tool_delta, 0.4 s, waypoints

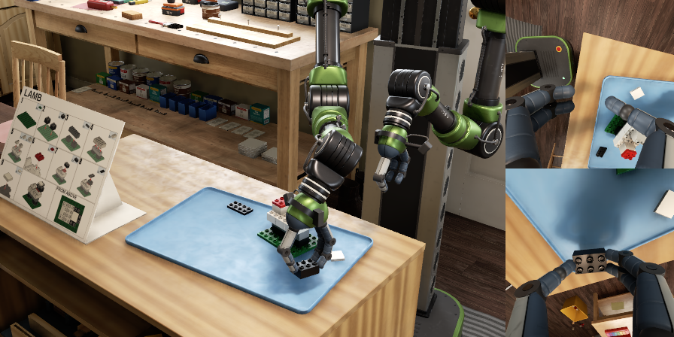R 103 753 1122, 0 100 -7, 85 4 52, 41, tips 0 -29 144, 12 30 146, -12 30 146. L 309 694 1343, 0 100 0, -55 0 -83, 39, tips 0 29 130, 12 -27 131, -12 -27 131. Base. Camera 827, 0 43 90, 100 1 0

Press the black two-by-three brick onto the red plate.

R522508483509472596485t500526491i500477494m500477494 L500500500500500500501t500500500i500500500m500500500 B500500500
